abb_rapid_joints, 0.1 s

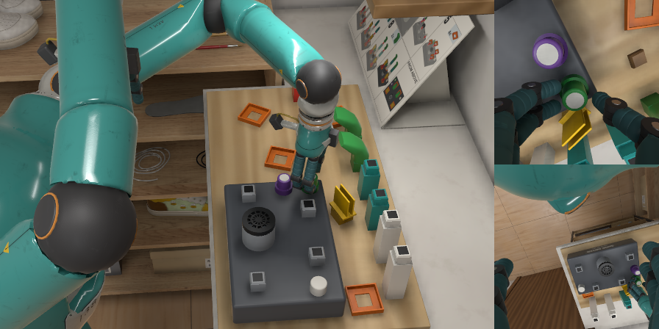R joints 153 37 -58 95 139 -106 18, 216 44 401, 0 0 -100, 0 100 0, 126, tips 0 -75 146, 12 74 147, -12 74 147. L joints 99 78 -67 106 -84 95 124, 484 281 105, 1 7 -100, 30 95 7, 31, tips 0 24 145, 12 -23 147, -12 -23 147. Torso joints 430. Base. Camera 495 -622 1030, -10 70 -71, 99 14 0
T_ROB_R: MoveAbsJ [153.4,36.9,-58.2,94.5,139.2,-106.2,17.9], vmax, fine, tool0;
T_ROB_R: g_MoveTo 126.1;
T_ROB_R: Set_thumb [0.0,-74.9,145.6];
T_ROB_R: Set_index [11.5,73.6,146.7];
T_ROB_R: Set_middle [-11.5,73.6,146.7];
T_ROB_L: MoveAbsJ [98.6,77.8,-67.0,106.3,-83.9,95.0,124.0], vmax, fine, tool0;
T_ROB_L: g_MoveTo 30.7;
T_ROB_L: Set_thumb [0.0,24.5,145.4];
T_ROB_L: Set_index [11.5,-23.5,146.9];
T_ROB_L: Set_middle [-11.5,-23.3,146.5];
Set_torso [430.0];
Set_base [0.0,0.0,0.0];

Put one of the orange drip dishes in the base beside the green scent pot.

T_ROB_L: MoveAbsJ [99.6,77.9,-66.4,105.9,-83.0,96.2,123.9], vmax, fine, tool0;
T_ROB_L: g_MoveTo 31.0;
T_ROB_L: Set_thumb [0.0,24.6,145.4];
T_ROB_L: Set_index [11.5,-24.0,146.9];
T_ROB_L: Set_middle [-11.5,-23.5,146.5];
